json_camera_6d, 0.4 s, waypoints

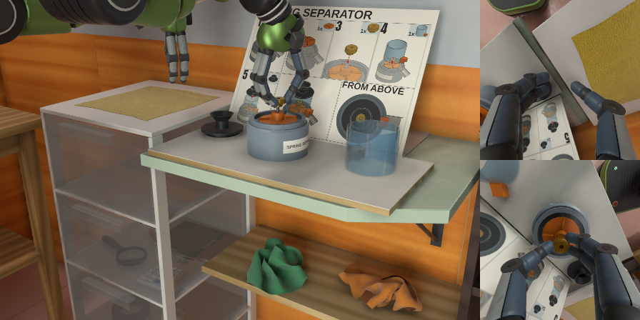R 75 -119 969, 1 94 35, -93 14 -35, 16, tips 0 -17 145, 12 16 147, -12 17 147. L -141 -189 1121, 2 94 35, -31 -33 89, 32, tips 0 25 145, 12 -24 147, -12 -24 146. Camera 354, -2 -93 -35
{"right": {"position": [0.075, -0.119, 0.969], "rotation": [0.379, 0.321, -0.868, -0.925, 0.138, -0.353], "gripper": 0.016, "thumb": [0.000, -0.017, 0.145], "index": [0.012, 0.016, 0.147], "middle": [-0.012, 0.017, 0.147]}, "left": {"position": [-0.141, -0.189, 1.121], "rotation": [-0.952, 0.126, -0.281, -0.307, -0.329, 0.893], "gripper": 0.032, "thumb": [0.000, 0.025, 0.145], "index": [0.012, -0.024, 0.147], "middle": [-0.012, -0.024, 0.146]}}

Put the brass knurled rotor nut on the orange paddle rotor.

{"right": {"position": [0.075, -0.116, 0.970], "rotation": [0.378, 0.319, -0.869, -0.926, 0.151, -0.348], "gripper": 0.002, "thumb": [0.000, -0.007, 0.142], "index": [0.012, 0.008, 0.144], "middle": [-0.012, 0.007, 0.144]}, "left": {"position": [-0.140, -0.190, 1.121], "rotation": [-0.953, 0.123, -0.276, -0.301, -0.333, 0.894], "gripper": 0.032, "thumb": [0.000, 0.026, 0.146], "index": [0.012, -0.024, 0.147], "middle": [-0.012, -0.025, 0.147]}}
